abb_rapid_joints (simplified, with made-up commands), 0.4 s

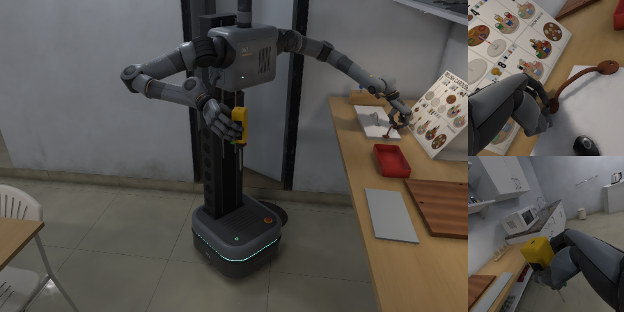R joints -49 57 25 144 12 -31 121, 473 -380 266, 71 51 -49, 61 -79 7, 35, tips 24 19 124, 26 71 125, 6 70 124, -14 68 121. L joints 2 75 -20 88 62 -36 20, 552 561 21, -1 0 -100, -99 -14 1, 0, tips 17 -35 107, 25 -54 109, 6 -44 71, -13 -40 63. Torso joints 678. Base. Camera 1212 -1020 702, -67 56 -48, 64 77 -1
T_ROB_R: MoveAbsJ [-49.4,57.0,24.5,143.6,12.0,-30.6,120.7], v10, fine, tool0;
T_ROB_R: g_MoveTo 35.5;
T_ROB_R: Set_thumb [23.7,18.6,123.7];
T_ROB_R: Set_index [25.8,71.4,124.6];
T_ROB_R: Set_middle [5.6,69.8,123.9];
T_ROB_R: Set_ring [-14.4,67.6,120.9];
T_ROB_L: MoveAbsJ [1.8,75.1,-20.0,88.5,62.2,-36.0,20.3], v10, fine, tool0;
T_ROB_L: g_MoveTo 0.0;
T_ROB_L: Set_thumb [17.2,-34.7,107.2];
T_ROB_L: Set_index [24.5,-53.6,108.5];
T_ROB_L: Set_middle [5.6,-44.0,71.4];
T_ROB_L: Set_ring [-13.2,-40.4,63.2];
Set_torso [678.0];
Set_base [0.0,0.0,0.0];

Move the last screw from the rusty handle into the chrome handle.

T_ROB_R: MoveAbsJ [-49.6,57.0,24.7,143.7,12.0,-30.6,120.7], v10, fine, tool0;
T_ROB_R: g_MoveTo 20.6;
T_ROB_R: Set_thumb [24.5,48.7,115.7];
T_ROB_R: Set_index [24.7,53.9,120.3];
T_ROB_R: Set_middle [5.6,60.9,120.9];
T_ROB_R: Set_ring [-14.5,63.1,119.8];
T_ROB_L: MoveAbsJ [1.5,75.6,-19.7,88.9,62.5,-36.1,20.4], v10, fine, tool0;
T_ROB_L: Set_thumb [18.0,-37.9,106.2];
T_ROB_L: Set_index [24.5,-51.4,107.6];
T_ROB_L: Set_middle [5.6,-44.0,69.0];
T_ROB_L: Set_ring [-13.2,-41.4,61.8];
Set_base [-0.1,0.2,0.0];
